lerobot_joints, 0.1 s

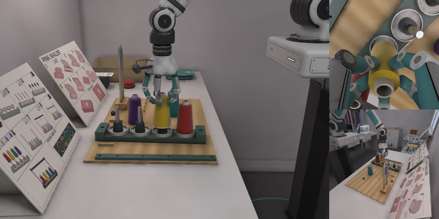R joints -11 35 108 0 37 118, 559 101 149, 0 -1 -100, -27 -96 1, 38, tips 0 -27 146, 26 -9 146, 16 22 146, -16 22 146, -26 -8 146. Torso joints 729. Base. Camera 562 1058 471, -1 -94 -35, -100 1 1
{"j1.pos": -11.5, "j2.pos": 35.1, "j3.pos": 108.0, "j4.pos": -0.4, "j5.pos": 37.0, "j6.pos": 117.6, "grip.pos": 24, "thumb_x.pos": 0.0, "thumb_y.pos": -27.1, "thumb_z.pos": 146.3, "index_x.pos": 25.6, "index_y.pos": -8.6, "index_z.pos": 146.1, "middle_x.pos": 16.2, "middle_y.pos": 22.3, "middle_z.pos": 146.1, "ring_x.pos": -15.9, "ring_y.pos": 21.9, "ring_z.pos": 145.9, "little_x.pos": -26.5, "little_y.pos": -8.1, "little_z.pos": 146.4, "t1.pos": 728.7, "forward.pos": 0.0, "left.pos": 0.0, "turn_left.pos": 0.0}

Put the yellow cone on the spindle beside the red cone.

{"j1.pos": -11.5, "j2.pos": 37.2, "j3.pos": 108.1, "j4.pos": -0.4, "j5.pos": 34.8, "j6.pos": 117.6, "grip.pos": 15, "thumb_x.pos": 0.0, "thumb_y.pos": -14.3, "thumb_z.pos": 140.2, "index_x.pos": 8.7, "index_y.pos": -2.8, "index_z.pos": 137.3, "middle_x.pos": 6.2, "middle_y.pos": 7.3, "middle_z.pos": 138.1, "ring_x.pos": -6.4, "ring_y.pos": 7.5, "ring_z.pos": 137.6, "little_x.pos": -7.5, "little_y.pos": -3.8, "little_z.pos": 137.4, "t1.pos": 728.8, "forward.pos": -0.1, "left.pos": 0.1, "turn_left.pos": 0.0}
